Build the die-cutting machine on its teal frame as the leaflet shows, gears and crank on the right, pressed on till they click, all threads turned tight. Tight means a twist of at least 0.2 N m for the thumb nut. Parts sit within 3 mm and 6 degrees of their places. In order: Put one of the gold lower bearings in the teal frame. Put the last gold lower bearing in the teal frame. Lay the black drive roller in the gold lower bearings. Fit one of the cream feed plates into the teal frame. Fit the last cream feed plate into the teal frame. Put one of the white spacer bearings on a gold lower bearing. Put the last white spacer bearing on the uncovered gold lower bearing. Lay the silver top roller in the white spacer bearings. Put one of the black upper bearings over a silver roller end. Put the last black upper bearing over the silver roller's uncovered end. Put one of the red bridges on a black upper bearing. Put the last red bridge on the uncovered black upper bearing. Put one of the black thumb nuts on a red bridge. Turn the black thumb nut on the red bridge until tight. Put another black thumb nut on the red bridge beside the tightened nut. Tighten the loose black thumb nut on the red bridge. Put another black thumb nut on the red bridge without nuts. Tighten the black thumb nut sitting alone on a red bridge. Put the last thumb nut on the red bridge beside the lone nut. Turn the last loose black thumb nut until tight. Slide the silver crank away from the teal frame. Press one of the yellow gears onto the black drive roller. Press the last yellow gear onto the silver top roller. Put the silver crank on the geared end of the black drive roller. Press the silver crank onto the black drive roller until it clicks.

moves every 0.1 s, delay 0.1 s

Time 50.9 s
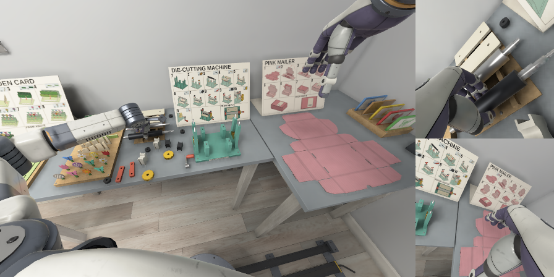C546 R557534327500600500523500597096t515488623i521606624m504606625r487607622l472604602e619516264 L423628379484599496519500402022t515468624i521432625m504430625r487430621l472434610e377568297

L505464500
L515447498
L528437495
L539438494t502459478i499525491r500504500e515489522
L546443493e523489529
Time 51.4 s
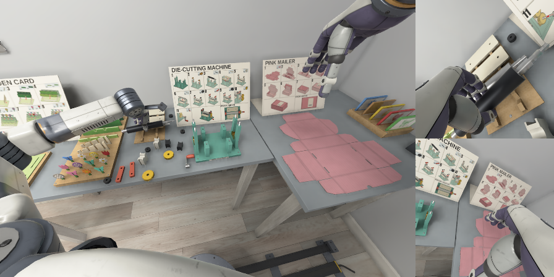C546 R557534327500600500523500597096t515488623i521606624m504606625r487607622l472604602e619515264 L428612378484599497520500402022t518468624i521431625m504431625r487433621l472434610e378565299

L548448492e528490532
L552455491t501459478r501505499e532492533
L559465490e540493536
L564478490e546494536
L568488489e550493534
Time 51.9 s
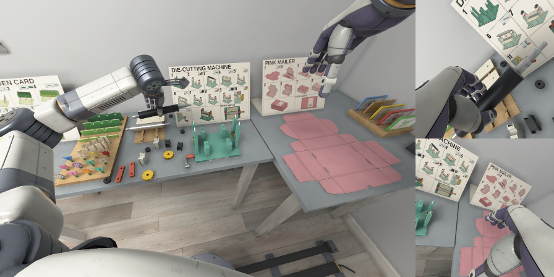C546 R557534327500600500523500597096t515488623i521606624m504606625r487607622l472604602e619515264 L452589374484599497520500402022t518468624i520431625m503431625r487433621l472434610e392561315

Re500500500 L568495489t500459478e549480529
Re500499500 L569497488e550467525
L568498489e550457520
L565498489e554464516
L557499490e551473511
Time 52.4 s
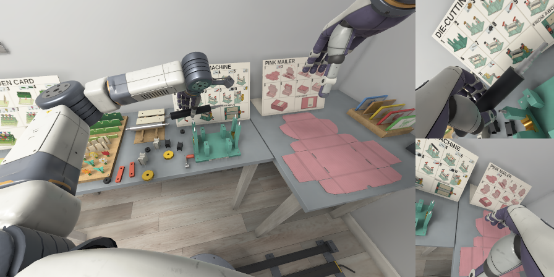C546 R557534327500600500523500597096t515488623i521606624m504606625r487607622l472604602e618515263 L486587369484599496520500402022t518468624i520431625m503431625r487433622l472434610e418549329

L546499492t499459478r501506498e542477506
L531499494e530487503
L521497496e521495502
L512497497e511499501
Le504498500
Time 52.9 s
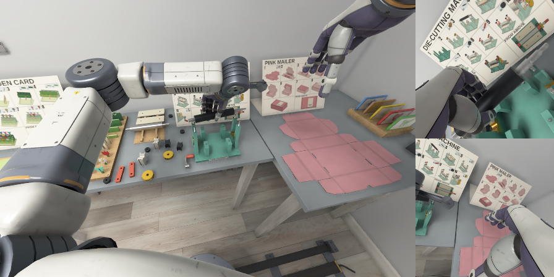C546 R557534327500600500523500597096t515488623i521606624m504606625r487607622l472604602e618515263 L507588366484599496520499402022t517468624i520431625m503431625r488433621l472434610e437541332

hold
hold
Lt499460478r500505499
hold
L500496499
L500495499
